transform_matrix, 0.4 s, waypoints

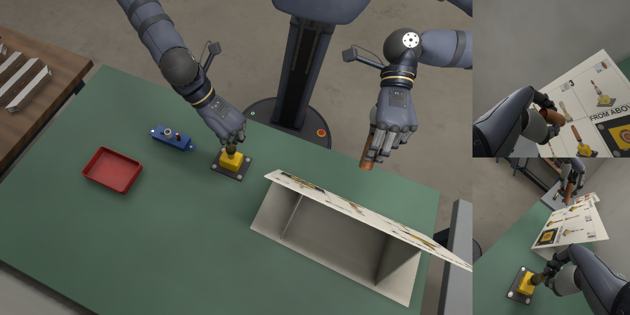R 536 -96 166, 0 0 -100, 19 98 0, 3, tips 16 37 124, 24 56 125, 6 54 125, -10 43 55, -22 42 51. L 520 218 244, 47 6 -88, -87 -12 -47, 20, tips 14 -27 124, 23 -63 125, 6 -62 125, -10 -43 56, -22 -42 51. Camera 909 49 830, -43 -15 -89, -33 94 0
right matrix: -0.982 0.188 0.000 0.536 0.188 0.982 -0.004 -0.096 -0.001 -0.004 -1.000 0.166; gripper: 0.003; thumb: 0.016 0.037 0.124; index: 0.024 0.056 0.125; middle: 0.006 0.054 0.125; ring: -0.010 0.043 0.055; little: -0.022 0.042 0.051
left matrix: 0.133 -0.874 0.468 0.520 -0.991 -0.118 0.061 0.218 0.002 -0.472 -0.882 0.244; gripper: 0.020; thumb: 0.014 -0.027 0.124; index: 0.023 -0.063 0.125; middle: 0.006 -0.062 0.125; ring: -0.010 -0.043 0.056; little: -0.022 -0.042 0.051

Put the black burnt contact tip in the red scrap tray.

right matrix: -0.825 -0.565 0.003 0.534 -0.565 0.825 -0.001 -0.094 -0.002 -0.002 -1.000 0.166; gripper: 0.000; thumb: 0.015 0.048 0.120; index: 0.023 0.050 0.124; middle: 0.006 0.050 0.123
left matrix: 0.133 -0.873 0.469 0.519 -0.991 -0.119 0.060 0.219 0.003 -0.473 -0.881 0.244; gripper: 0.005; thumb: 0.016 -0.046 0.118; index: 0.022 -0.054 0.122; middle: 0.006 -0.053 0.121; ring: -0.010 -0.042 0.056; little: -0.021 -0.041 0.052
